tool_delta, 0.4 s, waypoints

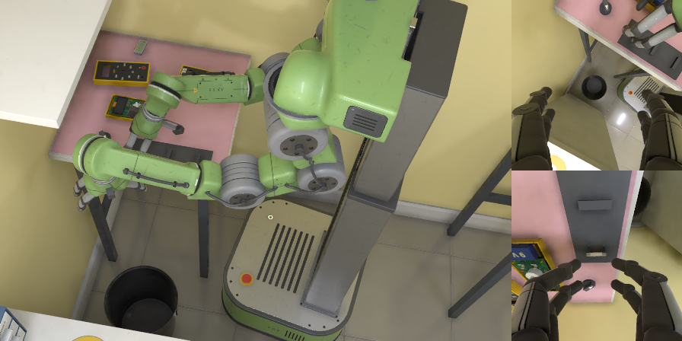R -226 1312 886, -37 93 6, -16 0 -99, 44, tips 18 -30 146, 18 30 147, -18 30 147, -18 -30 146. L -256 1224 683, -7 97 25, 93 -3 36, 126, tips 18 74 147, 18 -74 147, -18 -74 147, -18 74 147. Base. Camera 1366, 6 85 52, 100 -7 0

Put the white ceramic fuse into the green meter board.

R508500521500500500499t500500500i500500500m500500500r500500500 L500500500500500500500 B500500500
